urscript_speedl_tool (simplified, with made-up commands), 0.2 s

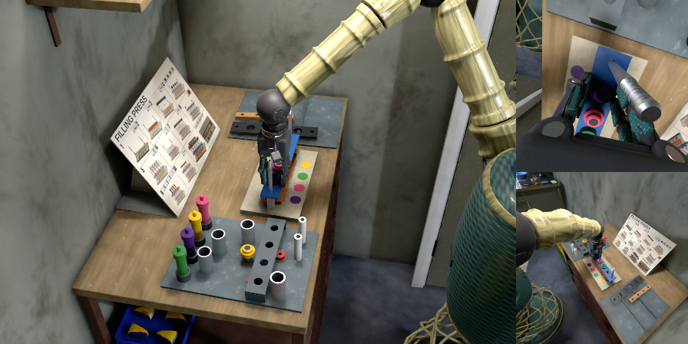R 12 1038 1166, 0 100 -1, -97 0 25, 43. Camera 1140, -2 66 75, 100 3 0

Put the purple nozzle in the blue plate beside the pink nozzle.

speedl(in_tool([0.000, 0.000, 0.000, 0.00, 0.00, 0.00]), a=5)
rq_move(151)
